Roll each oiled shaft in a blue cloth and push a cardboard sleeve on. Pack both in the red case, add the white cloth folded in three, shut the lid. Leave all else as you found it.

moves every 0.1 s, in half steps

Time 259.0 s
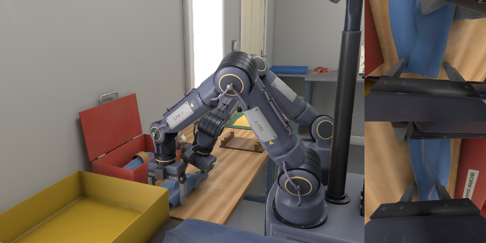C516 R496636520467593517417463542054e558546565 L479639497500600500589500455101e528533457

R499508503 L503508501
R501506502 L503506501
L503504501
R503500501
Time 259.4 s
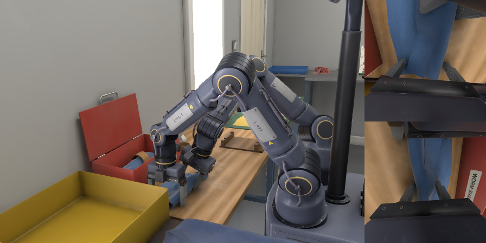C516 R496638520467593517417463542054e558547565 L479641497500600500589500455101e527534458

hold
hold
R502498499500500500497
hold
R503500501498500501493 L504498500500500500491
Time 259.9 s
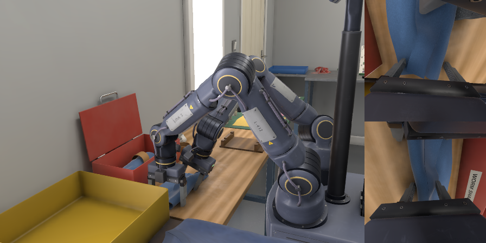C516 R495638520467593517417463542054e558547565 L479641497500600500589500455101e527534458

L506498499
R503498501500500500489 L508498498500500500481
L508498498
R502498499500500500493 L508498498500500500477
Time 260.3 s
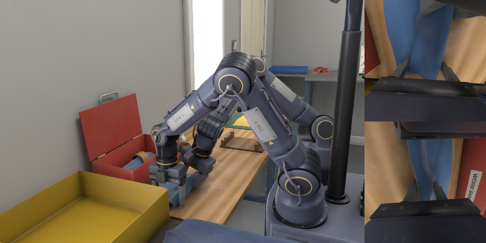C516 R496638520467593517417463542038e558547565 L480641496500600500589500455075e528534457

R503498501 L510498497
R503498501500500500491 L510498497501500502490
L509498495501500502491
L507498496500500500490
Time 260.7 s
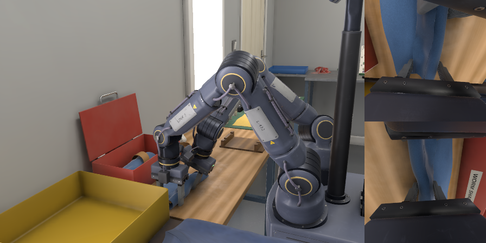C516 R496638520467593517417463542038e558547565 L482641495500600500589501455061e529533456

L508498498
L508498498498500501481
L510498497
L510498497500500500477
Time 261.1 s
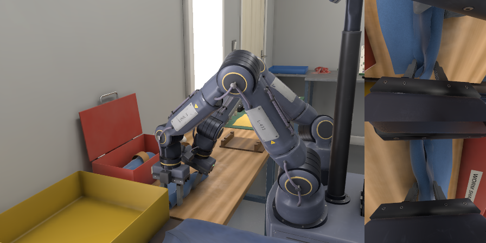C516 R496638520467593517417463542038e558547565 L483641495500600500589500455036e530532456

L510498497
L508498498500500500494
L506498499
hold
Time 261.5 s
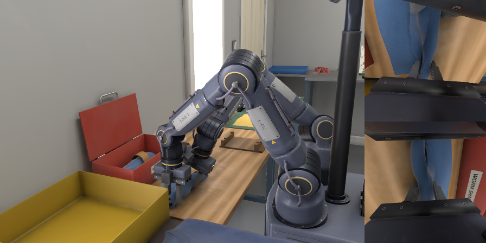C516 R496638520467593517417463542038e558547565 L484641494500600500589500455027e531532456

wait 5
R503498501499500498500 L504498500
R504498500497500495500
R504498500494500489500
R504498500492500484500 L504496500
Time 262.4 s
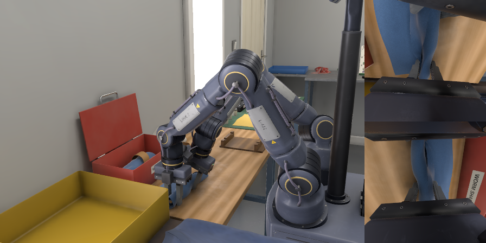C516 R496638520471594515416467543038e557548566 L484641494500600500589500455027e531532456

R506498499487500480500
R508498498486500478500 L506496499
R506498499488500477500
R508498498487500475500 L505496497
